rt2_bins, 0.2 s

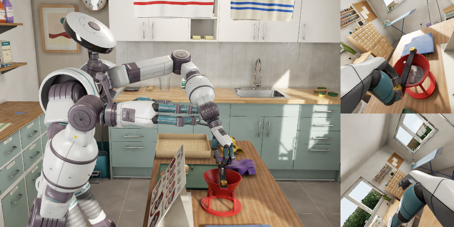R 549 -598 1393, 79 61 -6, 61 -79 3, 119, tips 21 -14 152, 30 130 154, 6 130 155. L 691 26 980, -1 1 -100, -73 69 1, 17, tips 22 -38 152, 33 -75 154, 9 -76 154. Base. Camera 640 -1474 1612, -13 96 -26, 99 13 1

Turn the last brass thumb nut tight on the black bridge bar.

0 128 128 128 128 128 128 0 128 128 128 128 128 128 128 128 128 128 128 128 128 127 95 251 128 128 128 128 128 128 128 128 128 128 128 128
